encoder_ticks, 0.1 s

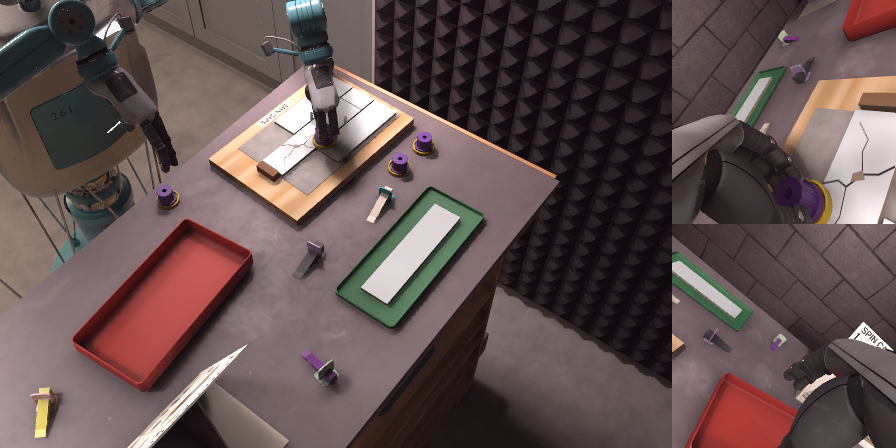R joints 128 18 -79 96 -99 98 -103, 508 -27 250, 0 0 -100, 100 0 0, 96, tips 15 -12 123, 21 106 124, 4 106 125. L joints 138 66 -128 107 92 -47 17, 546 318 68, 0 0 -100, -92 39 1, 20, tips 15 -29 124, 25 -64 125, 6 -63 124. Torso joints 226. Base. Camera 1371 -375 1130, -47 40 -79, 69 73 -3
3507,2248,1144,3140,921,3166,874,96,15,-12,123,21,106,124,4,106,125,3623,2804,588,3268,3096,1515,2240,20,15,-29,124,25,-64,125,6,-63,124,226,0,0,2048

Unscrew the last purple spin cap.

3510,2248,1146,3138,923,3168,873,96,15,-12,123,21,106,124,4,106,125,3569,2795,671,3334,2882,1386,2629,5,16,-50,117,23,-53,121,6,-55,121,224,0,0,2048
